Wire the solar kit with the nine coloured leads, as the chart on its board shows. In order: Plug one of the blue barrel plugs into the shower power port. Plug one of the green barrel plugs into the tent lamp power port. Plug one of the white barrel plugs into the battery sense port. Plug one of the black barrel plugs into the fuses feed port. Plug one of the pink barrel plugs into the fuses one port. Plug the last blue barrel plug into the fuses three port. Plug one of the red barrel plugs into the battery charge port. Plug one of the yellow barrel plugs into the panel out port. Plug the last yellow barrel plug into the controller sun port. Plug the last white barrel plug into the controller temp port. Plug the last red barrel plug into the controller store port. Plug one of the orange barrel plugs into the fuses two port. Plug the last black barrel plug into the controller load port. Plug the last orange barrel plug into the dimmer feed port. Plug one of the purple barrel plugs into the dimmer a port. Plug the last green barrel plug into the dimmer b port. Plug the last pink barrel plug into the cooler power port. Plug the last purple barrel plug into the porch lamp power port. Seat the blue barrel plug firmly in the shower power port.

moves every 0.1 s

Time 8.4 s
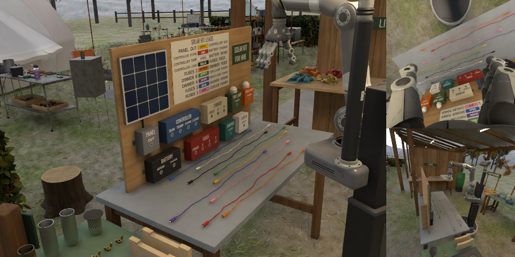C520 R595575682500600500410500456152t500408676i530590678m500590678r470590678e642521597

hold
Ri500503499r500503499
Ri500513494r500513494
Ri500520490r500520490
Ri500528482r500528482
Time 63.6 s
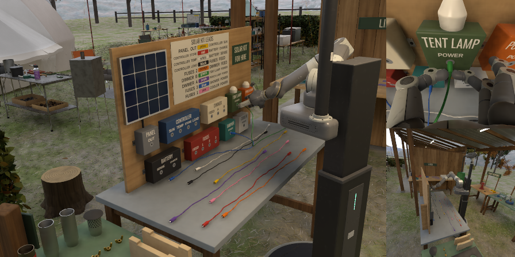C520 R567659799431545556563500577006t500483658i530595676m500513660r470595676e686569725

R497502500t500500501m500499500
R498502499t500498500m500501500
Rt500497500m500503500
Rt500495500m500504500
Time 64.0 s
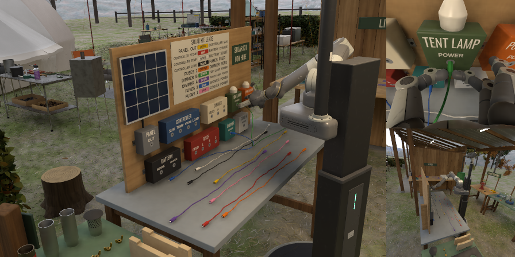C520 R567659798431545556563500578007t500482658i530595676m500513660r470595676e686569724

R499501499t500492500i500509496m500509501r500508496
R502498498t500485500i500513493m500519500r500519490
R503496497500500500500t500481504i500518490m500524506r500520488
R503492494t500480513i500516489m500524516r500517489
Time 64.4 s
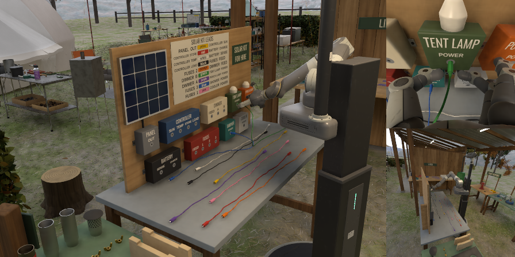C520 R568659798431546556563500578029t500473658i530604672m500525660r470607670e687568724

R501488490501500499500t500483515i500515490m500515515r500511491
R500483484502501496500i500512491m500508510r500510492
R497480477503502495500t500495506
R490480468505502493500i500503497
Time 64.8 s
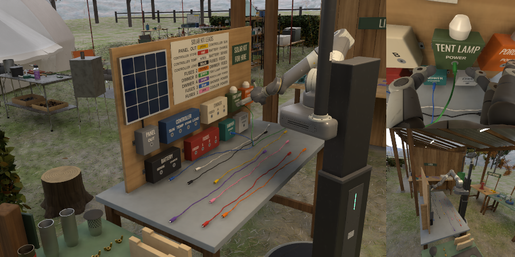C520 R568652791434547559564495576070t500453674i530623658m500546677r470623658e684556721

R483483461506503492500
R477488457506504491500t500501499i500502498
R473493456506504490500i500505496
R471497457505505490500
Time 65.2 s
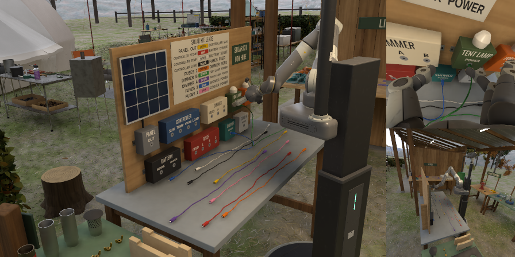C520 R561646775442548565566481573070t500453675i530621660m500546677r470624657e664538720

R470500457504506491500i500503497
R469504457504506492500
R469507457503505492500
R470511458502505493500e438513511
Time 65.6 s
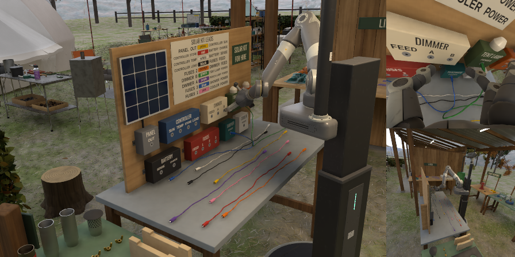C520 R547647754455551574568467565070t500453675i530625657m500546677r470624657e637535723

R470513458501506495500e437519510
R470517460500506496500e435521505
R470520460499506496500e436522499
R471522461497506497500e440524495
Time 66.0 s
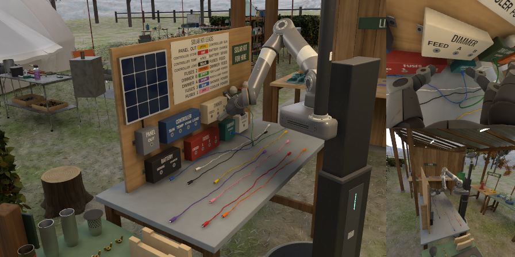C520 R536653738464552577571462559070t500453675i530625657m500546677r470624657e610544725

R473524462496506498500e446524493
R474526464495506499500e451525491
R474527465494505500500e457525490
R475529467493505501500e463526491
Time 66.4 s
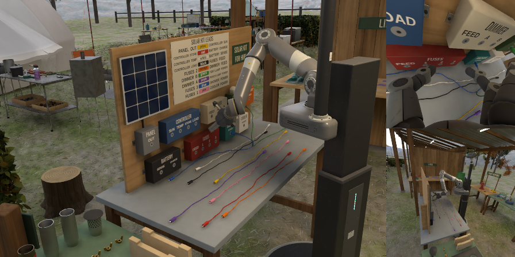C520 R525664721472558577575464555070t500453675i530625657m500546677r470624657e588555720

R479529470492505501500e470526492
R488518482e485516497
R497505495498500501500e497504499
R501500500e502499501
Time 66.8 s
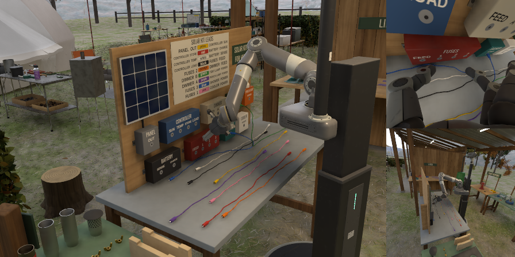C520 R517674711476564573579469553070t500453675i530625657m500546677r470624657e579562718

Re502499501
hold
hold
R493516490496502501500e492516500
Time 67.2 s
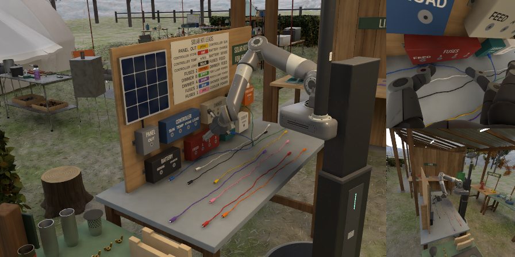C520 R518674711475564573579470554070t500453675i530625657m500546677r470624657e579562718

R486533481493503502500e484531499
R486539482493503502500e485532499
R491537487493502502500e491531501
R496531494494502502500e497527504
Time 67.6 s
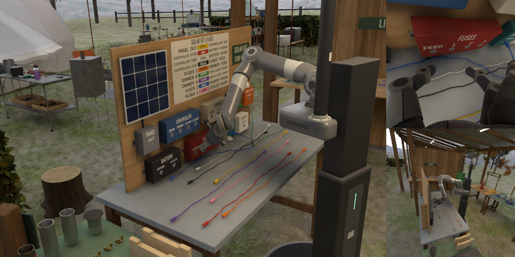C520 R512690703477571567582477553070t500453675i530625657m500546677r470624657e573576717

R499527498496501502500e501522506
R500522499
R500517500
R500516500499500500500
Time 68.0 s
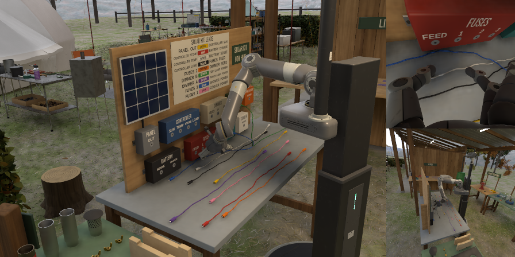C520 R512700703476572565583480552070t500453675i530625657m500546677r470624657e572584718

R499516501
R499513501
R499509501e500509501
R499506501e502509502
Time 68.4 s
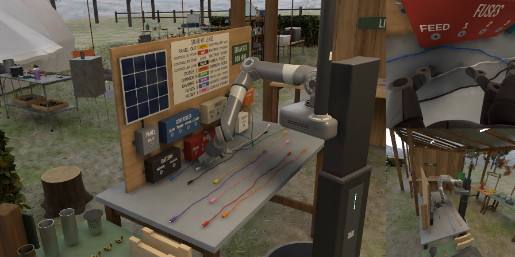C520 R511706703477573564583480552070t500453675i530625657m500546677r470624657e571589718

R501504500e501504501
R504501497
R507501495t500499500
R512500492
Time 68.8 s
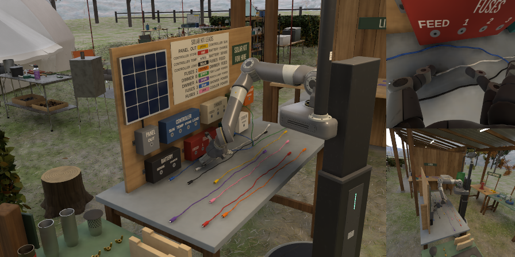C520 R512707703476573564583481552069t500453674i530625657m500546677r470624657e571589718

R516500491
R520500490t500499500e501499501
R523500489e502500502
R524500490
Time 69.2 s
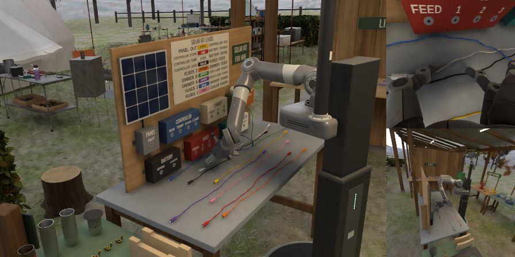C520 R522707698476573564583481553070t500452674i530625657m500546677r470624657e571589718

R522500491
R518500492
R516500493
R513500495e500501500
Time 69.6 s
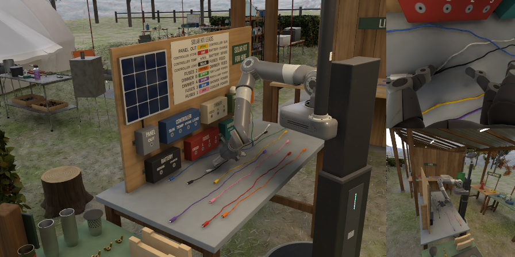C520 R529707695476573564583481553070t500452674i530625657m500546677r470624657e571588717

R509499496e501502501
R505494498
R501489499500499500500t500504495m500495494
R500487499500493499500t500509489m500488483
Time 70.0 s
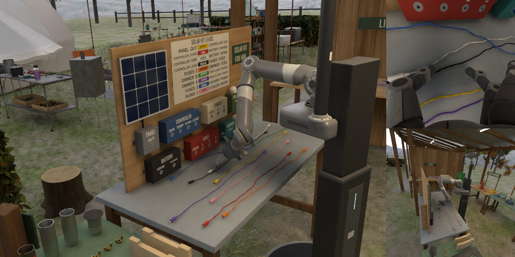C520 R533705693476573564583481553070t500452674i530625657m500546677r470624657e572586718

R500488499499486497500t500512484m500488484
R499490500499483497500t500511487m500490489e519488513
R498492499499483497500t500507492m500490497e520491513
R496493497499482497500t500504497m500488500
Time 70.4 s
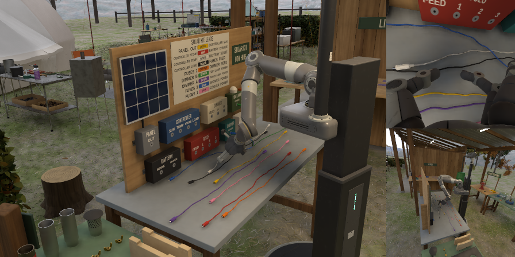C520 R532699693465575556567478571040t500467658i530625657m500530660r470624657e579580723

R495494496499482497500t500502500m500495500
R495496497499482497500t500503501m500495499
R495497497498482497500t500505501m500497499
R495498497498483497500t500507501m500497500
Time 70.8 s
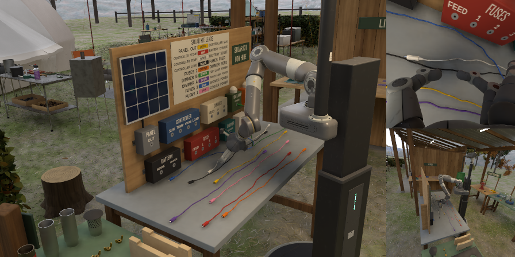C520 R529698691455578544543476587029t500470658i530625657m500523660r470624657e585574726

R495499497498483497500e516488506
R495499497499482497500t500504500e516487506
R495500497499482497500t500499500
R495500497498482497500t500501499i500498502m500495498r500499501
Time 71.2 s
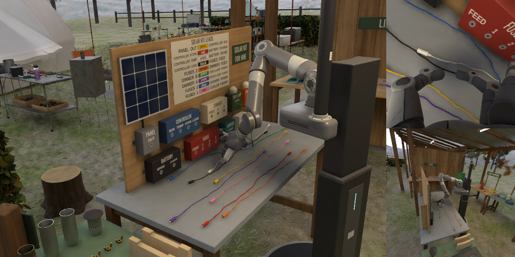C520 R527697689449581529517476596022t500475658i530625657m500521660r470624657e591568728

R495500497498483497500t500502500i500500501m500499500r500500499
R495500497498483497500t500503499i500499501m500496499r500499500
R495501497498482497500t500502500i500500499m500502501r500501499
R495501497498482497500
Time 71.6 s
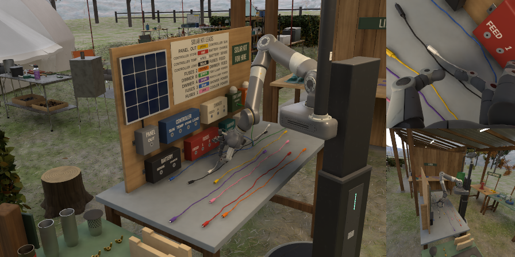C520 R525698687447584513489478597018t500476658i530623659m500518659r470624657e594561727

R494501498499483497500i500503497
R494501497499482497500i500503497
R494501496498482497500i500503497
R494501497498483496500i500503497
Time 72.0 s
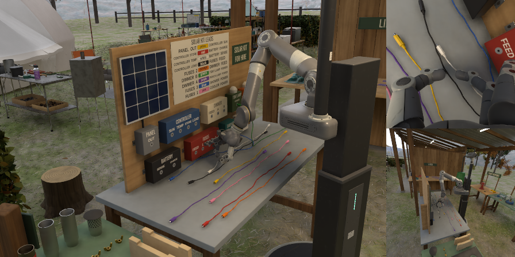C520 R522699685449586497462480590020t500477658i530620661m500520660r470625657e594555724

R493501497499483496500i500503497
R493502496499482497500i500503497
R493502496499482497500
R494502496498483496500i500503497
